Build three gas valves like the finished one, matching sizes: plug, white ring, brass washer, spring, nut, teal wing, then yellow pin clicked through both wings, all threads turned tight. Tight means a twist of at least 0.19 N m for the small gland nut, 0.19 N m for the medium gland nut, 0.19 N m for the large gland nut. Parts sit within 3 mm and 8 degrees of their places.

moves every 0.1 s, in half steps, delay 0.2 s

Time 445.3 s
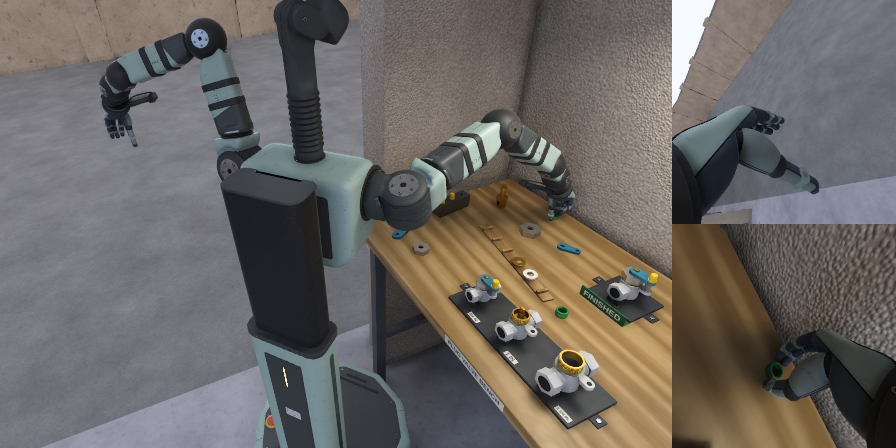C536 R652702525500600500574500567024t513521604i520558605m505557605r491534556e586609482 L341624539498600501570503428081t513510603i518411604m503411605r489410602e422556510

Rt500504500i500495500m500495500
Rt500499500i500495500m500499500
Rt500502499i500499499m500498499
Rt501508498i500498499m500497498r500500499
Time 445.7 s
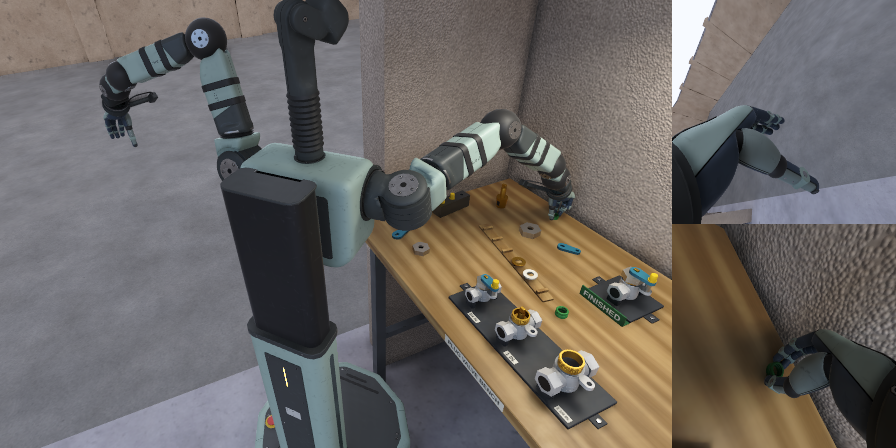C536 R652702525500600500574500567019t513522605i520553606m505554606r491534556e586609482 L341624539498600501570503428081t513510603i518411604m503411605r489410602e422556510

R500496498t501513497i500497499m500495498r500500497
R498490498t501509498i500497500m500496499
R498472498i499497499
R498454498m500495498r500500498
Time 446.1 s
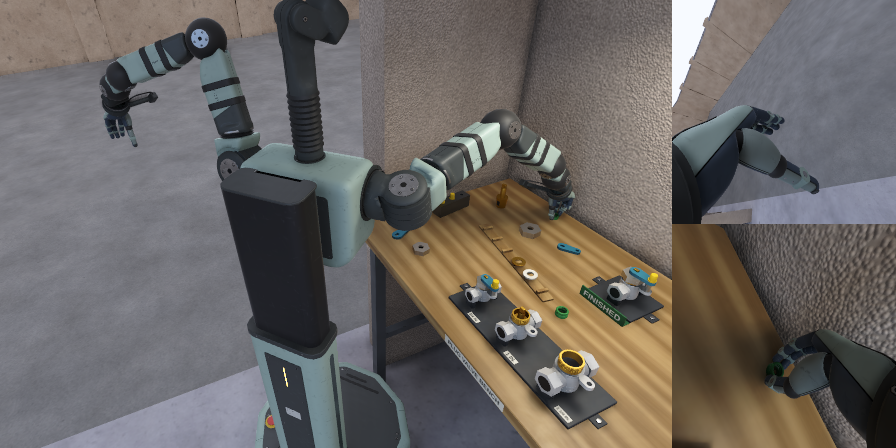C536 R652701525500600500574500567017t513524604i520553605m505554605r491534554e586609482 L341624539498600501570503428081t513510603i518411604m503411605r489410602e422556510

R497438496r500500498
R497430496r500500498
R498434498r500500498
R498444498
